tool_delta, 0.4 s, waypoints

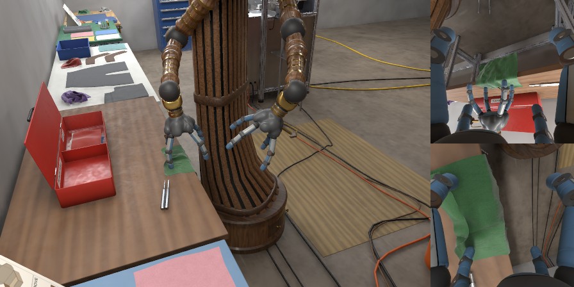R -145 720 1162, 16 99 2, 79 -11 -60, 189, tips 0 -104 179, 105 0 179, 0 104 179, -104 2 179. L 109 655 1086, -57 82 7, 48 40 -78, 195, tips 0 109 179, 110 0 179, 0 -110 179, -110 0 179. Base. Camera 1599, -2 51 86, 100 3 0

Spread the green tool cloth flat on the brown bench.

R488481498500501500501t500500500i500500500m500500500r499496500 L500500500t500500500i500500500m500500500r500500500 B500500500
